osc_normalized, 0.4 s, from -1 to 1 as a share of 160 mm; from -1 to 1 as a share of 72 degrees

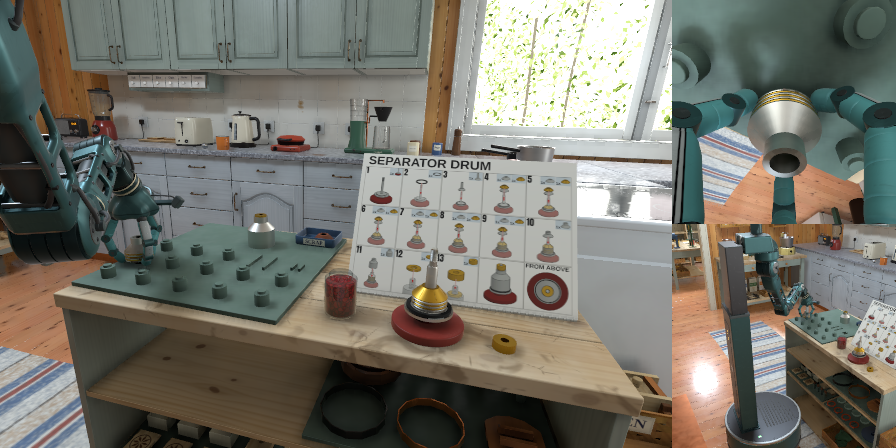R 455 289 27, 0 0 -100, -99 -16 0, 53, tips 0 -34 152, 30 17 152, -31 18 152. Base. Camera -102 -421 340, 89 37 -28, 39 -92 3

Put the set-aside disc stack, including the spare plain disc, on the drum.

[-0.001, -0.001, 0.169, 0.000, 0.000, 0.000, 0.48, 0.000, 0.000, 0.000, 0.000, 0.000, 0.000, 0.000, 0.000, 0.000, 0.000, 0.000, 0.000]
